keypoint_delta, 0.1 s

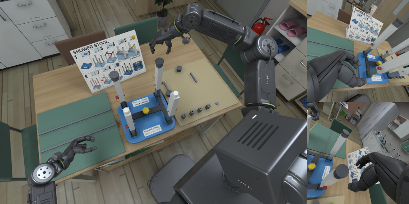R 42 526 544, -4 100 0, -99 -4 12, 52, tips 12 7 104, 20 72 106, 5 71 105, -9 34 54, -18 32 48. L -250 686 157, 86 44 26, 44 -39 -81, 36, tips 13 -15 104, 19 -63 106, 5 -64 105, -8 -34 55, -18 -33 50. Base. Camera 1683, 2 88 47, 100 -2 0

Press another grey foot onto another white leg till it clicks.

R522547535499502516489497499t500500500i500500500m500500500r500500502l500500501 L500500501498502503502499495t500501500i500500500r500500500l500500500 B500500500
